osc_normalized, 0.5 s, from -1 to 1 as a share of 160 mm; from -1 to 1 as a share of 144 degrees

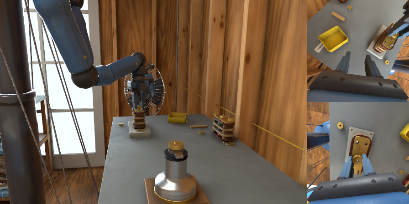R 387 119 988, 0 0 -100, 93 37 0, 29. L 461 290 1014, 23 -52 -82, -91 -41 0, 45. Base. Camera 312 -972 1227, 13 97 -20, 99 -14 0

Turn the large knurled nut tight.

[0.004, 0.004, 0.000, 0.000, 0.000, -0.336, 0.07, 0.000, 0.000, 0.000, 0.000, 0.000, 0.000, 0.05, 0.000, 0.000, 0.000]
